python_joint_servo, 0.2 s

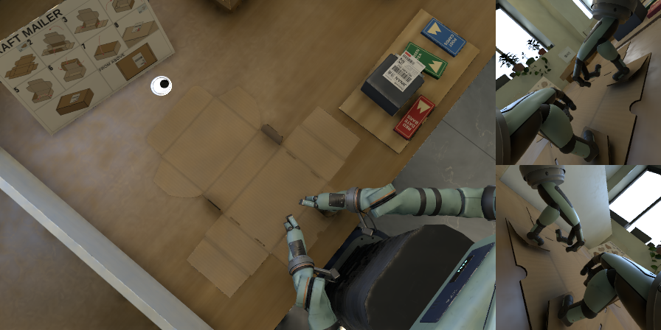R joints 4 13 -37 110 12 -46 22, 403 -7 24, 34 23 -91, 76 51 41, 29, tips 17 10 91, 13 68 91, 6 36 62. L joints -3 16 -25 114 29 -44 3, 403 79 24, 34 -23 -91, -76 51 -41, 30, tips 17 -10 91, 13 -68 91, 5 -36 63. Torso joints 255. Base. Camera 413 255 1422, 13 -17 -98, -77 -64 0
right.servo_j([0.065, 0.222, -0.638, 1.923, 0.201, -0.796, 0.383])
right.gripper.move(0.029)
right.move_thumb(0.017, 0.010, 0.091)
right.move_index(0.013, 0.068, 0.091)
right.move_middle(0.006, 0.036, 0.062)
left.servo_j([-0.050, 0.274, -0.437, 1.997, 0.513, -0.769, 0.050])
left.gripper.move(0.030)
left.move_thumb(0.017, -0.010, 0.091)
left.move_index(0.013, -0.068, 0.091)
left.move_middle(0.005, -0.036, 0.063)
torso.move(0.255)
base.move(0.000, 0.000, 0.000)

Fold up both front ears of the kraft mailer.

right.servo_j([0.048, 0.190, -0.638, 1.870, 0.106, -0.742, 0.421])
right.gripper.move(0.030)
right.move_thumb(0.014, 0.009, 0.090)
right.move_index(0.013, 0.067, 0.091)
left.servo_j([-0.074, 0.220, -0.424, 1.947, 0.449, -0.709, 0.022])
left.move_thumb(0.014, -0.009, 0.090)
left.move_index(0.013, -0.067, 0.092)
